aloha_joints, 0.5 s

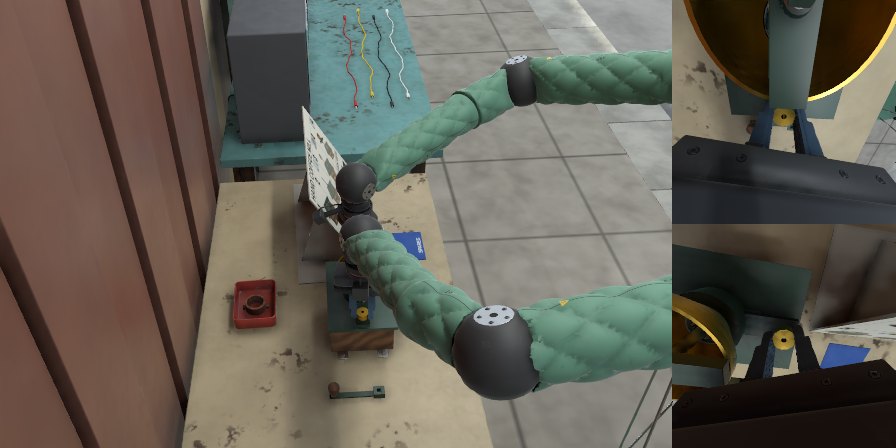R joints 62 43 -77 89 -111 84 16, 832 -259 141, 0 0 -100, 49 -87 0, 24. L joints 83 14 -108 82 -95 69 -23, 810 -85 141, 0 0 -100, -100 4 0, 24. Torso joints 846. Camera 748 927 1220, 8 -77 -64, -100 -9 -3
[1.442, 0.251, -1.881, 1.424, -1.658, 1.205, -0.406, 0.22, 1.087, 0.746, -1.341, 1.559, -1.930, 1.457, 0.278, 0.22, 0.846]

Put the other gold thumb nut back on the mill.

[1.454, 0.242, -1.906, 1.417, -1.647, 1.194, -1.529, 0.15, 1.001, 0.729, -1.217, 1.558, -1.998, 1.506, 1.375, 0.15, 0.849]
